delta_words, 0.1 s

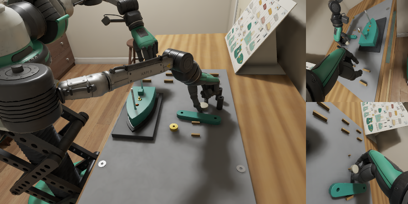R 128 416 526, 16 98 -13, 64 -1 77, 18, tips 15 24 124, 15 70 125, 7 43 74, -10 40 66, -21 38 59. L -63 353 714, 0 100 0, -54 0 84, 13, tips 15 -28 125, 15 -66 126, 7 -44 73, -9 -40 66, -21 -39 59. Base. Camera 442, -5 60 80, 100 9 0

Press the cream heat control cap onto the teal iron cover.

R close 4t500504500i500498500m500500500r500500500l500500499 L right 0 close 1t500499500i500500500m500500500r500500500l500500500 B500500500
